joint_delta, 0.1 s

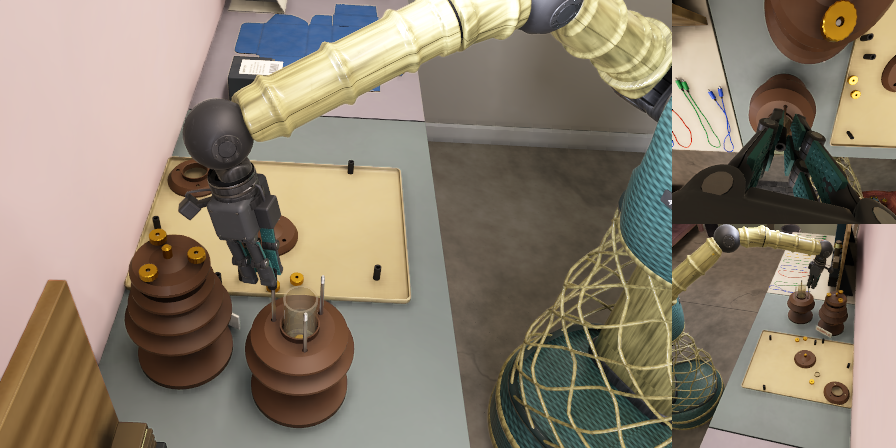R joints 125 -7 -10 54 21 -81 41, 949 -162 1078, -14 16 -98, -74 -67 0, 13. Torso joints 602. Base. Camera 1189 420 1765, -39 -62 -69, -87 49 5

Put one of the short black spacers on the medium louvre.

R496500501506500510498496 B500500500
